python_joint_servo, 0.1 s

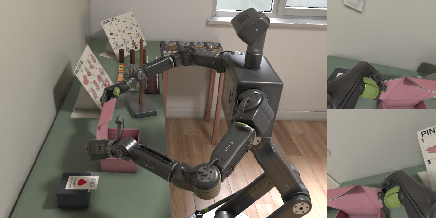R joints 73 53 -87 86 98 -15 51, 621 -162 955, 14 84 -53, 99 -17 -1, 0, tips 16 44 121, 21 56 124, 4 57 124, -12 56 121, -27 56 109. L joints 53 49 -57 89 74 -29 61, 617 152 955, 16 -83 -53, -98 -20 1, 0, tips 15 -39 124, 21 -52 125, 4 -53 125, -13 -52 122, -28 -51 109. Torso joints 408. Base. Camera 379 1283 1755, -1 -87 -49, -100 -1 4
right.servo_j([1.277, 0.923, -1.518, 1.507, 1.708, -0.259, 0.884])
right.gripper.move(0.000)
right.move_thumb(0.016, 0.044, 0.121)
right.move_index(0.021, 0.056, 0.124)
right.move_middle(0.004, 0.057, 0.124)
right.move_ring(-0.012, 0.056, 0.121)
right.move_little(-0.027, 0.056, 0.109)
left.servo_j([0.919, 0.848, -0.987, 1.560, 1.296, -0.499, 1.062])
left.gripper.move(0.000)
left.move_thumb(0.015, -0.039, 0.124)
left.move_index(0.021, -0.052, 0.125)
left.move_middle(0.004, -0.053, 0.125)
left.move_ring(-0.013, -0.052, 0.122)
left.move_little(-0.028, -0.051, 0.109)
torso.move(0.408)
base.move(0.000, 0.000, 0.000)

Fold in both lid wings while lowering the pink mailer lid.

right.servo_j([1.327, 0.945, -1.604, 1.586, 1.253, -0.221, 1.399])
right.move_thumb(0.018, 0.058, 0.115)
right.move_index(0.020, 0.047, 0.120)
right.move_middle(0.005, 0.052, 0.122)
right.move_ring(-0.012, 0.055, 0.120)
left.servo_j([0.901, 0.866, -0.994, 1.633, 1.066, -0.499, 1.318])
left.move_thumb(0.018, -0.061, 0.114)
left.move_index(0.020, -0.042, 0.120)
left.move_middle(0.004, -0.046, 0.122)
left.move_ring(-0.012, -0.048, 0.120)
left.move_little(-0.028, -0.050, 0.109)
